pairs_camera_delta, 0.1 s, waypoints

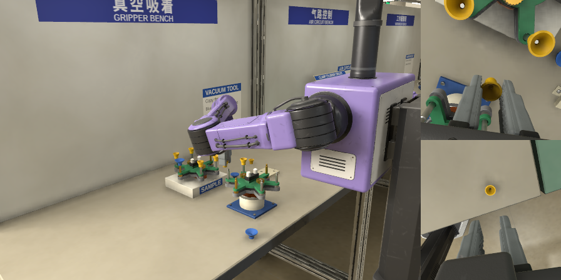R 657 -67 1520, 3 96 28, 81 -19 55, 24. L 56 80 1302, 3 95 30, 52 -27 81, 25. Base. Camera 585, -3 -96 -29

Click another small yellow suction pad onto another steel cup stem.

R: position x=+0 y=+0 z=-1 rotation rx=+0.1 ry=+0.0 rz=+0.0 | L: position x=+3 y=-24 z=-83 rotation rx=-0.5 ry=+0.1 rz=-0.2 grip=-25 | base forward=+0 left=+0 turn_left=+0.1
